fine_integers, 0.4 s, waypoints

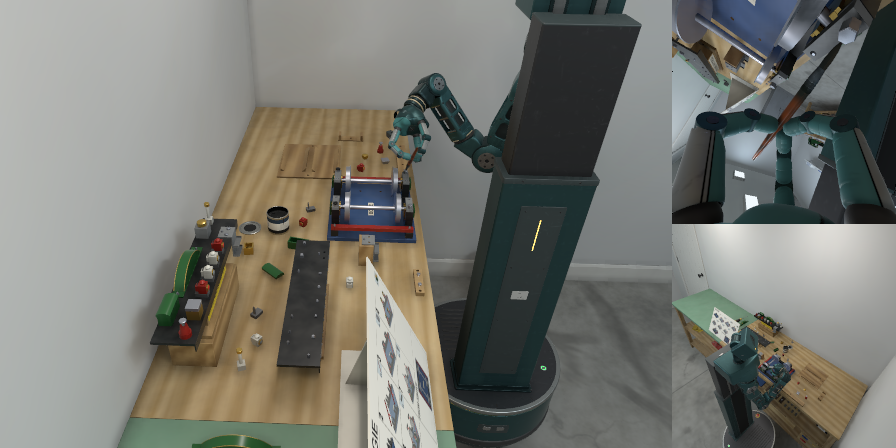R -30 320 160, -81 -8 -58, 11 -99 -2, 5, tips 0 -17 136, 7 4 137, -6 4 137. Base. Camera -1316 496 854, 81 2 -58, 3 -100 1
-3004,31951,16036,27584,1567,-14213,488,0,-1654,13636,712,411,13670,-646,373,13713,0,0,0

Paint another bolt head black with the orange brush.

-3011,32151,15836,27593,1547,-14229,0,0,-1151,13416,216,114,13273,-147,-227,13112,-32,0,6
